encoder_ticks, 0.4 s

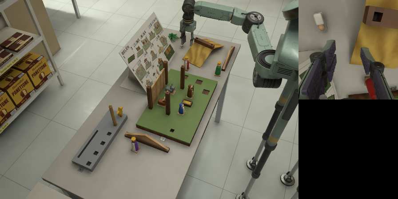R joints 71 98 -83 81 -82 99 -71, 728 -283 87, -1 1 -100, -99 13 1, 42. Torso joints 602. Base. Camera 247 1063 1142, 34 -58 -74, -89 -44 -7
2854,3167,1105,2975,1118,3172,1244,42,602,0,0,2048

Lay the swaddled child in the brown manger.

2748,3162,1077,2734,1079,3165,1024,42,602,0,0,2048
